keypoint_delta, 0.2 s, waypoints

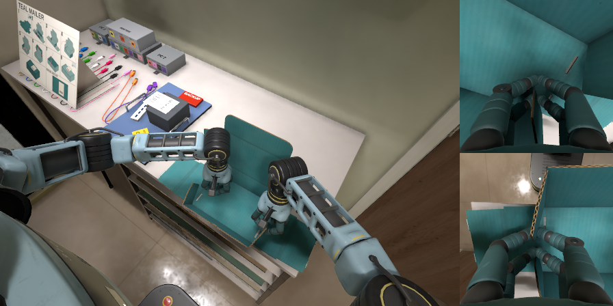R 130 678 263, -6 98 -17, -84 4 54, 0, tips 19 -7 129, 19 6 129, -19 5 129, -19 -5 129. L -16 704 396, -1 100 1, -99 -1 16, 0, tips 18 7 129, 19 -2 129, -19 -5 130, -19 7 130. Base. Camera 1591, 3 80 61, 100 -3 0

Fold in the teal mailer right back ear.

R503507507499500498499500498t500520488i500470479m500472479r500530478 L500506501498501497498501497t500475485i500535473m500535473r500465473 B500500500
